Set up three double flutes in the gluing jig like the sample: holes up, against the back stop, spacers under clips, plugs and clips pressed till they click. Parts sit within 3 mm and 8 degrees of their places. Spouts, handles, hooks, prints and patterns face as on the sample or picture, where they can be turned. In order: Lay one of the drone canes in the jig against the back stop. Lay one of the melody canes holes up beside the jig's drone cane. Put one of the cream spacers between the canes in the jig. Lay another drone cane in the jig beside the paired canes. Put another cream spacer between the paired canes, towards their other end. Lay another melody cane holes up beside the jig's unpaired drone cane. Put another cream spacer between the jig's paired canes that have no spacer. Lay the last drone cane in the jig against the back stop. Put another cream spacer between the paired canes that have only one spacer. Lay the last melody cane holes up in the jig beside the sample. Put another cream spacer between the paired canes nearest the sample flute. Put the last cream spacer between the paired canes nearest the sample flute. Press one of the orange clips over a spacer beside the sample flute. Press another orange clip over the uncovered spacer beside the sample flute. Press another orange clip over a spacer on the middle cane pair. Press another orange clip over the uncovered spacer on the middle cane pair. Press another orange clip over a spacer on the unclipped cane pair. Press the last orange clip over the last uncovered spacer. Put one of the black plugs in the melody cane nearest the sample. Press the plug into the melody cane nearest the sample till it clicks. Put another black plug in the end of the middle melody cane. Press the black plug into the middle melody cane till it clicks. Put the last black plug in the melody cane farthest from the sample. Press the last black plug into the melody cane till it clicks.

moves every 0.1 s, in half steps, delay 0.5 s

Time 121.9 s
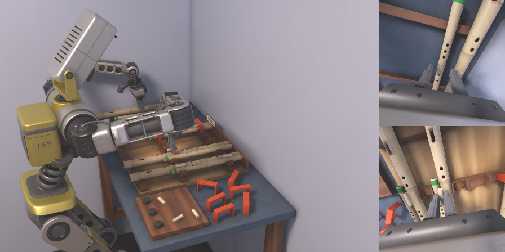C526 R481716643500600500464500593011e490645574 L440725758516599506464500593040e363656735

R500520500 L500534498
R500510500 L500528498
L500520500
L500510500
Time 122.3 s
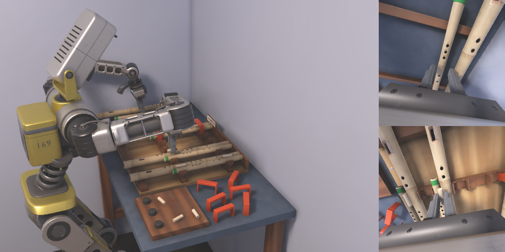C526 R481717643500600500464500593011e490645574 L440726758516598506464500593032e363656735

hold
hold
R500500500500500500510 L500500500500500500480
hold
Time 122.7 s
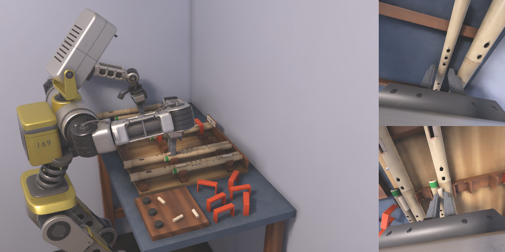C526 R481721643501600500464500593011e490647575 L440733758516598506465500594032e365657735

hold
hold
R500498500
R500490500 L500500500500500500492
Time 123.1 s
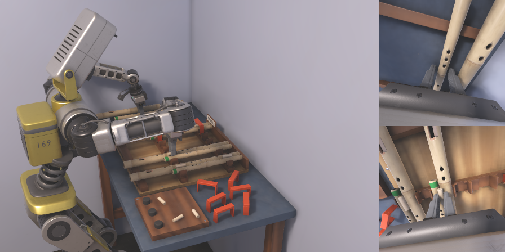C526 R481721643500600500464500593012e490647575 L440734758516598506465500594032e365658735

R500480496 L500498500
R501480474502496498500 L500486500
R504484450502492498500 L502468498
R506490428502492496500 L505446493
R508494416502492496500 L512430481
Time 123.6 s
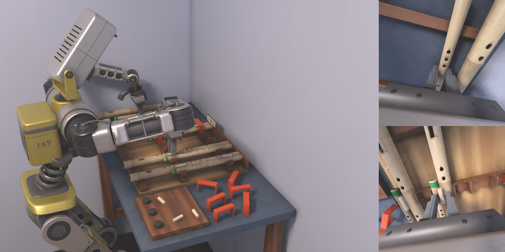C526 R481721643500600500464500593021e490647575 L440734758516598506465500594019e365658735

R508496410502490496500 L527430459
R508498410500490496500 L541440436
R508500410500492496500e483496405 L553460424
R508500410502492496500 L556476416
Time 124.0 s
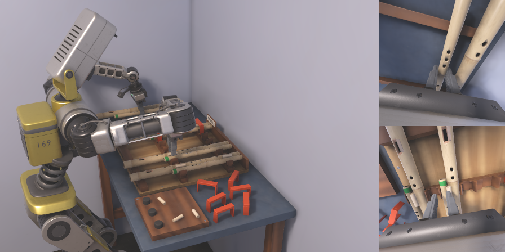C526 R481717636502600501461500592021e491644568 L440729758516598506464500593019e364657735

R508500412502490496500 L558490412e557482496
R508500412500490498500 L558496412e563482493
R508502410500492498500 L558500412e568486490
R508500410500492496500 L558500412
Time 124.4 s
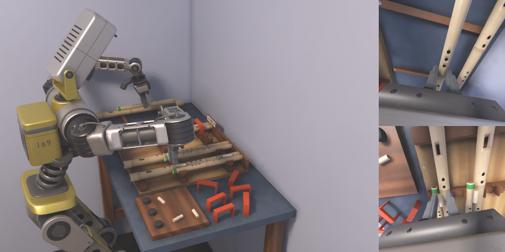C526 R483716617505600503455499589021e490644548 L447715748516598506464500593019e366653735

R506500410500490496500 L558500412
R508500412502490496500 L558500412
R508502410502492496500 L556500412
R506504410500492496500 L558500412
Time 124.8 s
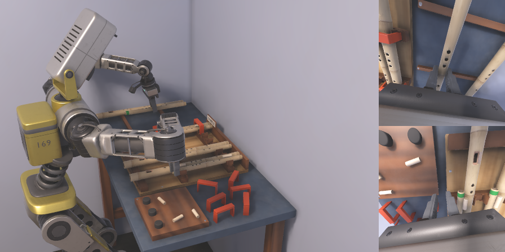C526 R484716600507600505449499586021e483645527 L458713731516599506464500593019e377650734

R506506412500490496500 L558500412e577490458
R508512414502490496500 L558502412
R509520423502490496500 L558502412
R505526438500490496500 L556506412
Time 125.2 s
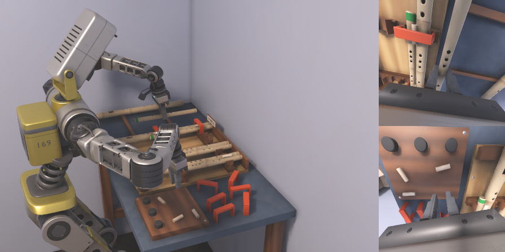C526 R486716581509599508443499582021e468652506 L470713712516599506465500593019e393648730

R504530462e457522487 L553512420
R502528482500496498500e478514496 L546518429
R500516496 L532526451
L517528474
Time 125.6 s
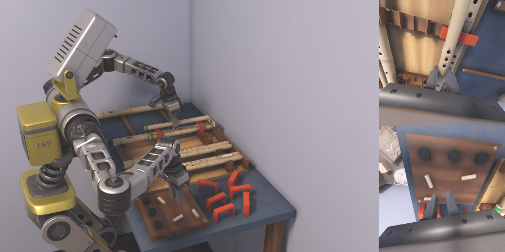C526 R487718560512599511437499578021e447663493 L484713690516599506464500593019e410647721

L507518491
hold
hold
hold
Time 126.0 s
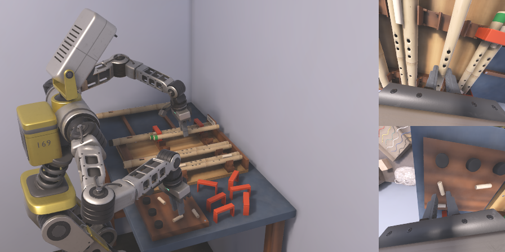C526 R488724553513598512434500575021e437668489 L495717674516599506465500593019e424649709

R500516500500500500504 L500514502
R502530500 L500528502
R502532500 L500532500
R500524500 L500526500
R498514500 L504514502
